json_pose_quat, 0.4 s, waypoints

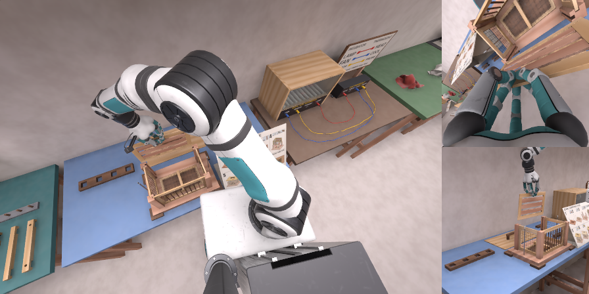R 448 359 378, 4 -32 -95, 99 16 -1, 17, tips 0 -10 145, 10 -2 147, 10 17 146, -10 18 147, -8 -1 150. Base. Camera 6 175 1004, 49 -10 -87, -19 -98 0
{"arm": {"position": [0.448, 0.359, 0.378], "rotation": [0.121, 0.641, 0.750, -0.109], "gripper": 0.017, "thumb": [0.000, -0.010, 0.145], "index": [0.010, -0.002, 0.147], "middle": [0.010, 0.017, 0.146], "ring": [-0.010, 0.018, 0.147], "little": [-0.008, -0.001, 0.150]}, "base": [0.000, 0.000, 0.000]}

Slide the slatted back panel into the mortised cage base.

{"arm": {"gripper": 0.002, "thumb": [0.000, -0.007, 0.143], "index": [0.007, 0.001, 0.144], "middle": [0.008, 0.012, 0.144], "ring": [-0.008, 0.012, 0.144], "little": [-0.002, 0.005, 0.147]}}
